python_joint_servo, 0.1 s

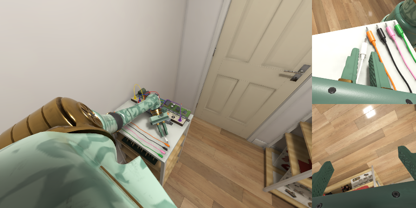R joints 18 140 -10 122 162 -87 39, 294 -398 420, 0 0 -100, 0 100 0, 110. L joints 22 38 -10 63 133 -128 115, 382 330 32, -20 -76 -62, -97 25 1, 19. Torso joints 417. Base. Head 50 42. Camera 95 64 621, 48 57 -67, 77 -64 0
right.servo_j([0.306, 2.447, -0.180, 2.134, 2.829, -1.512, 0.679])
right.gripper.move(0.110)
left.servo_j([0.380, 0.656, -0.177, 1.107, 2.317, -2.235, 1.999])
left.gripper.move(0.019)
torso.move(0.417)
base.move(0.000, 0.000, 0.000)
head.move(0.875, 0.732)

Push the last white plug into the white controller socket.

left.servo_j([0.349, 0.636, -0.175, 1.148, 2.284, -2.196, 1.998])
